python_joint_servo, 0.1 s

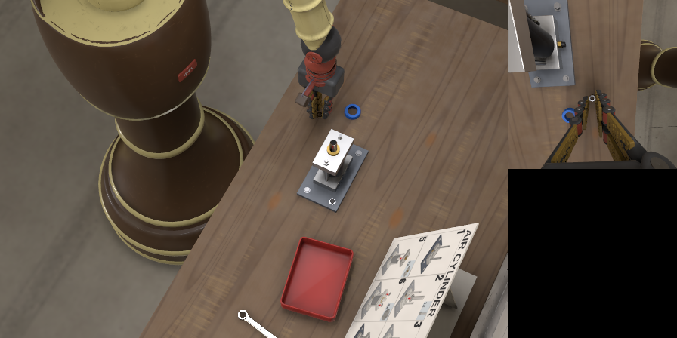R joints -18 28 45 93 -1 14 -84, 483 145 45, 0 -1 -100, -98 -21 1, 12. Torso joints 412. Camera 1104 -602 1767, -34 28 -90, 75 66 -8
arm.servo_j([-0.310, 0.487, 0.785, 1.626, -0.013, 0.243, -1.464])
arm.gripper.move(0.012)
torso.move(0.412)

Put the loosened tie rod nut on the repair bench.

arm.servo_j([-0.310, 0.530, 0.799, 1.598, -0.005, 0.208, -1.474])
arm.gripper.move(0.010)
